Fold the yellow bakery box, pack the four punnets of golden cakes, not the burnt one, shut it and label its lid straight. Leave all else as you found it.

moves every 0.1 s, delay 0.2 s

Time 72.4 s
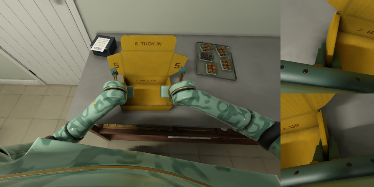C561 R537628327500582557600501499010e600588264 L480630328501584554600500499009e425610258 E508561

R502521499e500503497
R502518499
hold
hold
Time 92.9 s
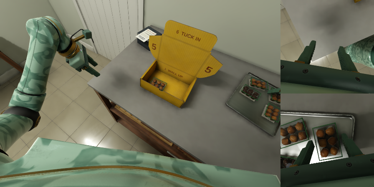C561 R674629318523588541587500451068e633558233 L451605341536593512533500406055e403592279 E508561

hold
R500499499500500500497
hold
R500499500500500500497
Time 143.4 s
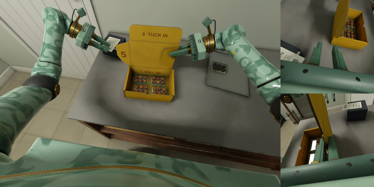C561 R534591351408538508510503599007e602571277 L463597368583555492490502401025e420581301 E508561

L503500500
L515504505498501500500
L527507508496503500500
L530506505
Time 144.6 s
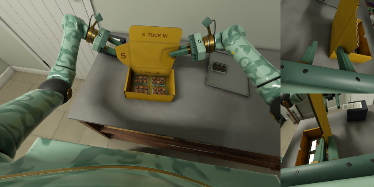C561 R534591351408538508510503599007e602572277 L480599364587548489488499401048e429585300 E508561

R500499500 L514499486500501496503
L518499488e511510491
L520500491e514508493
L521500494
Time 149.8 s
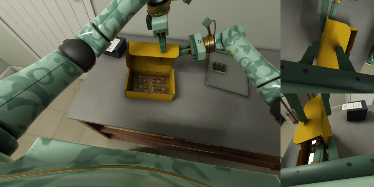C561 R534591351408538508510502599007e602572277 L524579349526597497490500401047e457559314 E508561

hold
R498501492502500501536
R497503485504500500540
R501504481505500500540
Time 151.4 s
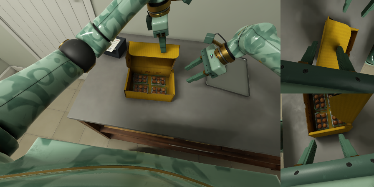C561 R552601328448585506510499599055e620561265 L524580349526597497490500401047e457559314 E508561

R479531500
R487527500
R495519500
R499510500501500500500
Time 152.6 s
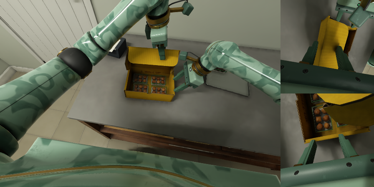C561 R542617327457590505510499599055e613567270 L524584342527596505489508401044e452565313 E508561

L498523484508500499500e493530485
L498524485508500499505e493529483
L498526487509500500500
L499526489509500500506
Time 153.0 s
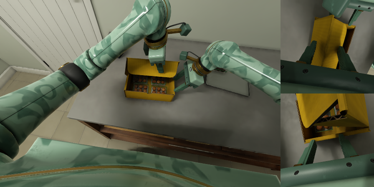C561 R543616327457590505510499599055e614566270 L522593332528594517489520403056e447578307 E508561

L499528492509500499500
L499528494509500499490
L499527494507500499490
L499524493505500500490
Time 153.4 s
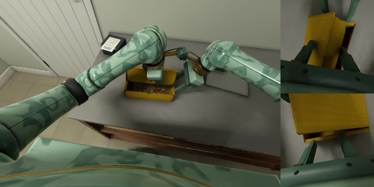C561 R543616327457590505510499599055e614567271 L522602328529592527490532406063e445586301 E508561

L499516496
hold
hold
hold
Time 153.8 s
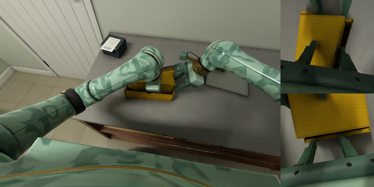C561 R543616327457590505510499599055e614567270 L522609325530589534490538408054e442592295 E508561

hold
R500500501500500500500 L500500501500500500500
hold
hold
hold
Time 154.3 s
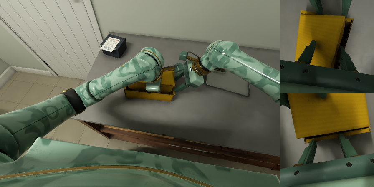C561 R542616326456590505510499599055e614566270 L522609325530589534490538408054e441592294 E508561

L500501500500500500503
R500502499
R501505499499500499500
R501508498499500498500 L500501501500500500497
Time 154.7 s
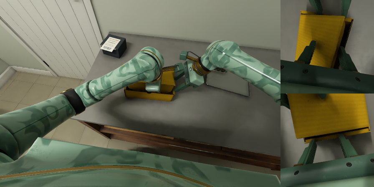C561 R542616326457590505510499599055e614566270 L522609325530589534490538408057e441592294 E508561

R501509498
hold
hold
hold
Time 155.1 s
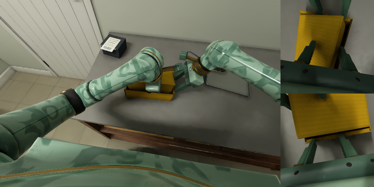C561 R543616327457590505510499599055e614566270 L522609325530589534490538408055e442592295 E508561

hold
L500502499499500500504
L500504497497500501500
L500505496496500501500
L500505495495500501515
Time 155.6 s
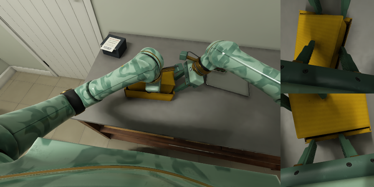C561 R543616327457590505510499599055e614566270 L522609324530589533490538408060e441592294 E508561

L500505493494500500500
L500503493493500500500
L499504493492500501500
L500505495492500501500
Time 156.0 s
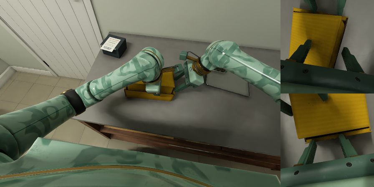C561 R542616327457590505510499599055e614566270 L521611322529592527490531405076e442592294 E508561

L500507496492500501500
L500507497493500501500
R500500500500500500500 L500500501501500500500
hold
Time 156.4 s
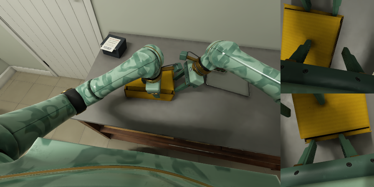C561 R543616327457590505510499599055e614566270 L521612320528595517489520403076e443592295 E508561

hold
hold
hold
hold
L500501499498500500500
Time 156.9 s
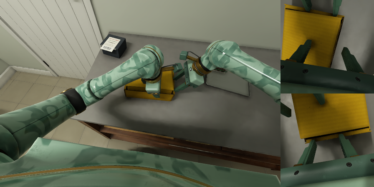C561 R542616326457590505510499599055e614566270 L521612320528594519489523403075e442592295 E508561

L500502498496500501500
L500503498495500501500
L500505498496500500500
L500505498497500500500
hold
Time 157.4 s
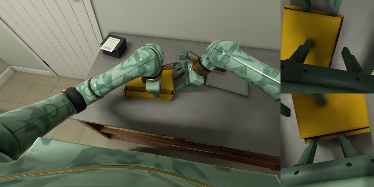C561 R542616327457590505510499599055e614566270 L521612320528595515489519402075e442591295 E508561

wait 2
L500507498
L500509498
L500510497
L500500499498500500500
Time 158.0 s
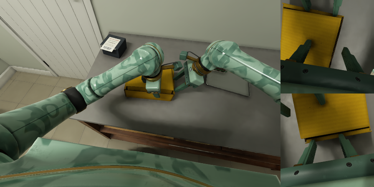C561 R542616327457590505510499599055e614566270 L521612321528595515489519402076e443591296 E508561

hold
hold
hold
hold
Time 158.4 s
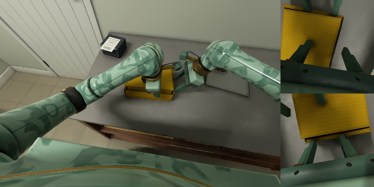C561 R542616326457590505510499599055e614566270 L521612320528595516490519402075e442591295 E508561

hold
R500501500 L500498501504501500496
R500503500 L500495504509501500489
R500504500 L501494506512501499500
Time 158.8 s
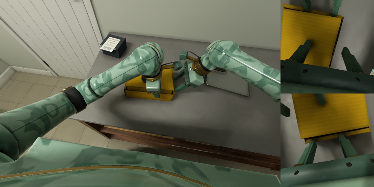C561 R542616326457590505510499599055e614566270 L521612320528595515489519402075e442591296 E508561

R500506500 L501495507512500499500
L500497504508500499500
hold
hold
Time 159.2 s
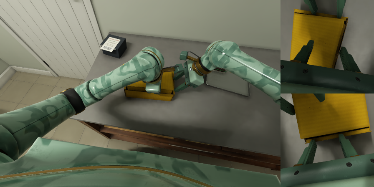C561 R542616327456590505510499599055e614567270 L521610323529591530489535407064e442592295 E508561

hold
R500507500
R500509500 L501500501
L501500503
R501509500 L501500504
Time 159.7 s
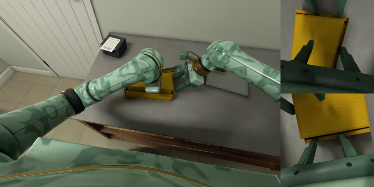C561 R542616327456589505510499599055e614567270 L521610323530590531489536407064e441592295 E508561

L500500505
L500500505
L500500505
L500500504
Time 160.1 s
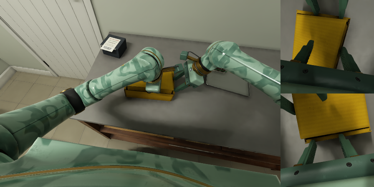C561 R542616327455589505510499599055e614567270 L522610324530590531489535407065e441592295 E508561

L500497503
L500494504
L500493504
L500492504
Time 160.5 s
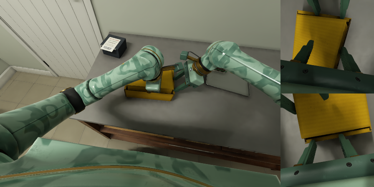C561 R542616327455589505510499599055e614567270 L522609325530590530489535407065e442591296 E508561

L500492504
L501491504
L501491504
L501492504
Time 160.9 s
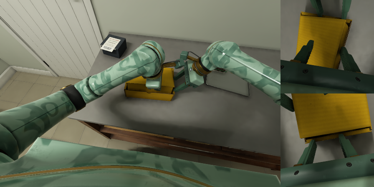C561 R542616327455589506510499599055e614567270 L522606326530590530489535407065e442589297 E508561

hold
L500499503
hold
hold
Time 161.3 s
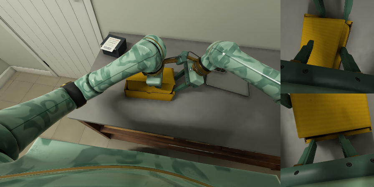C561 R542616327455589505510499599055e614567270 L522603326530590531488535407065e443588299 E508561

L500505497501500500497e500506494
L499510493
L499513492500500500497
L499514495
L500510501
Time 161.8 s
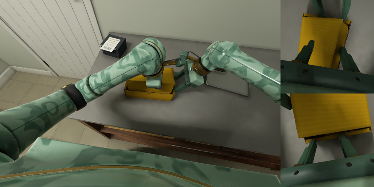C561 R542616327455589505510499599055e614567270 L522604325530590531488536407062e443590297 E508561

L500505506
L501502509
L501500509500500500493
L501491507499500500500
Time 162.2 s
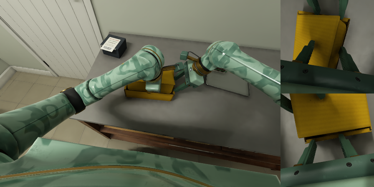C561 R542616327455589505510499599055e614567270 L522608324530590531489536407060e442591296 E508561

L501483506497499501494
L501479507495499501496
L501479509493500501500
L502480511492500500500
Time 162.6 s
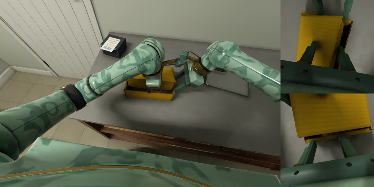C561 R542616327455589506510499599055e614567270 L522605327529591529489533406049e443588298 E508561

L502481513492500500495
L502481514492500501500e509481513
L502482515492500501500
L502483515492500501500
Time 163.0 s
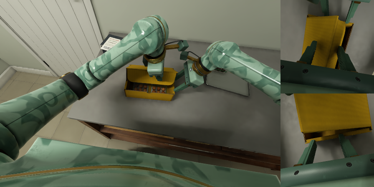C561 R542616327455589506510499599055e614567270 L522595331528594517488521403046e447578306 E508561

L502483516492500500500
L503485518492500500500
L503487519493500501500
L503488519493500501500
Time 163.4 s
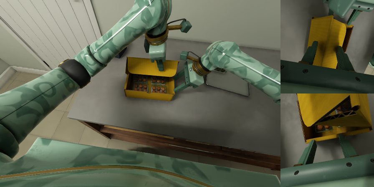C561 R542616327455589506510499599055e614567270 L523589336527596507488510401046e449571310 E508561

L503490519494500501500
L502495513496500500500
hold
hold
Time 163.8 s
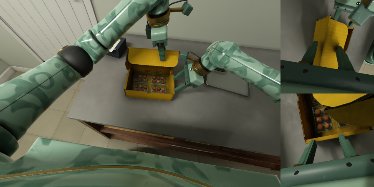C561 R542616327455589506510499599055e614567270 L524584343525597496488499401046e454562314 E508561

L500501501
R501507499500501498500
R503496497499505497500
R505484494499511497495
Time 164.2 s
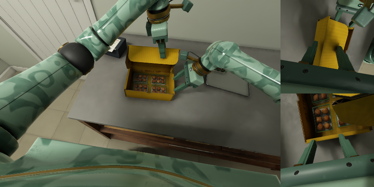C561 R542616327455589506511499599055e614567270 L524583345525597494488497401046e455561314 E508561

R503481495499523498500
R500487496499535499496
R498495497499541499500
R498498497499542499497
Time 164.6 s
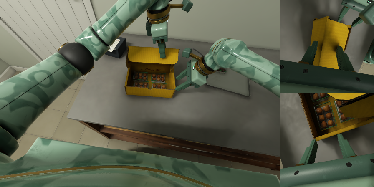C561 R544612325460591512528500596050e617563268 L524583344525597494488497401045e454561313 E508561

R498499497500542499500
R498500496500542500496
R499500496500542500500
R499502496499542500497
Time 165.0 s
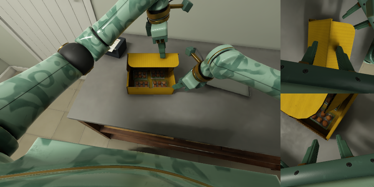C561 R543610324474592531577500564043e617563268 L524583344525597495488498401045e454561313 E508561

R499506497499541500500
R498511498500537500500
R499519501500523500500
R501526504
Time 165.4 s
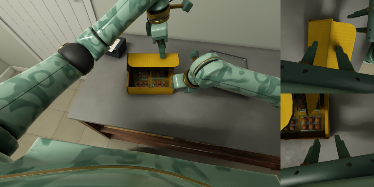C561 R542611322496592539600500509036e611564274 L524583344525597495488498401045e454561313 E508561

R502528505
R503535504
R504546506
R500502504499500500500
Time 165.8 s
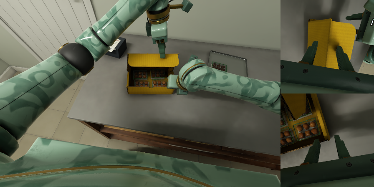C560 R542617325503591542599502489036e607568277 L524583345525597495488498401045e455562315 E508561

hold
R501502503499501498500
hold
hold
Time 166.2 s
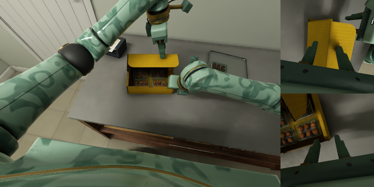C561 R542617325501590543599504489036e608568276 L524583345525597495488498401045e455562314 E508561

R500503499
hold
R500503499 L500497503500498500500
L499493509501495500500
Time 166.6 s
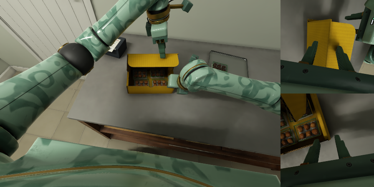C561 R542616325502590543599503488036e608568275 L524583345525597495488498401045e455561314 E508561

L498489513501493500500
L498489514501492500500
L499489513501494500503
L499489513501496500500
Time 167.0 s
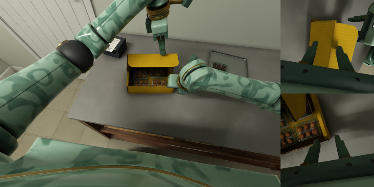C561 R542616325502590543599503488036e608568275 L524581348526597497494499400045e455559314 E508561

L499488512
L500486510
L500485506
L500483502
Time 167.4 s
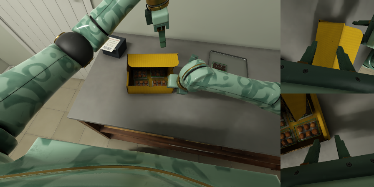C561 R542616325502590543599503488036e608568275 L523576353526597500500500400048e456554315 E508561

L500487500
L500493500
hold
hold
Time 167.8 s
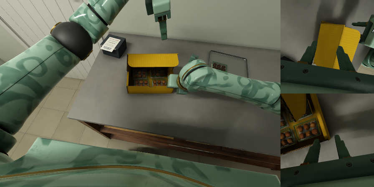C561 R542616325502590543599503488036e608568275 L523569355526597500500500400048e457548316 E508561

hold
R500496499
R502490499499499499530
R509490502500497499500
R517494504500494498540
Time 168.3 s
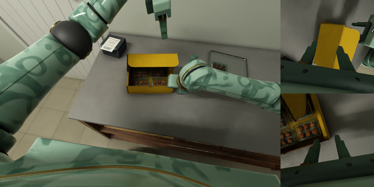C561 R542615324503591542599502489036e608567276 L523569355526597500500500400048e457548316 E508561

R521498504500493498529
R520499506500494498519 L500500499
R515501511501495498500
R510502515
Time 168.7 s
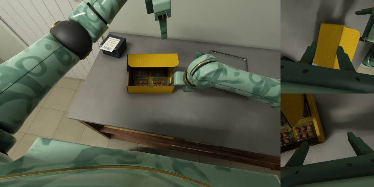C561 R549613326501591542600500497104e613564271 L523569355526597500500500400048e457548316 E508561

R505503510500499499500
R501501503
hold
hold
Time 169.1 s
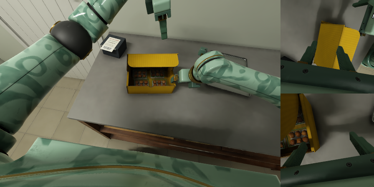C561 R553614331502590543600498500104e614564271 L523569355526597500500500400048e457548316 E508561

hold
hold
R500508503
R500515506501500501500
R501519507
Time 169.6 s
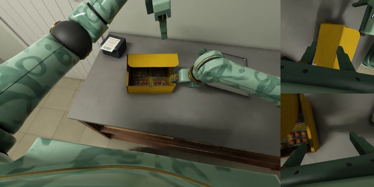C561 R553615331502590543600498500104e613565271 L523569355526597500500500400048e457548316 E508561

R500518506
R500518506500500501500
R500517506
R501510504501500501500
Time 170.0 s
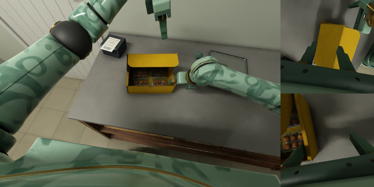C561 R553623334500590543600499500104e612569270 L523569355526597500500500400048e457548316 E508561

R500503501
hold
hold
R500500500
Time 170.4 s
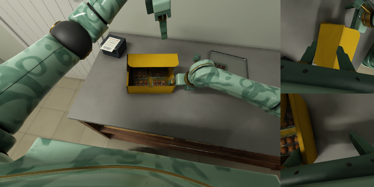C561 R553626335500590544600500500104e611570270 L523569355526597500500500400048e457548316 E508561

R500502501
R500504501
R500504502
R500504502
R499504502
